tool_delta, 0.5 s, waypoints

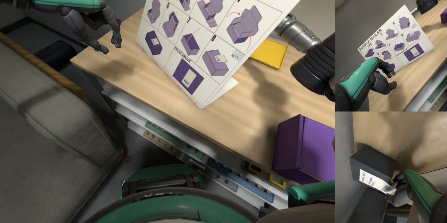R 85 282 640, -76 1 65, -3 100 -5, 11, tips 15 28 124, 16 64 125, 6 43 74, -10 40 66, -21 39 60. L -133 198 278, 16 98 13, -75 21 -63, 16, tips 15 -31 124, 24 -62 126, 6 -62 125, -10 -40 66, -21 -39 60. Base. Head -7 50. Camera 359, 3 89 45, 100 -3 0

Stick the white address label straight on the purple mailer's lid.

R502501486500503500499t500500500i500500500m500500500r500500500l500500500 L500500500500500500501t500500500i500500500m501499500r500500500l500500500 B500500500 E500500
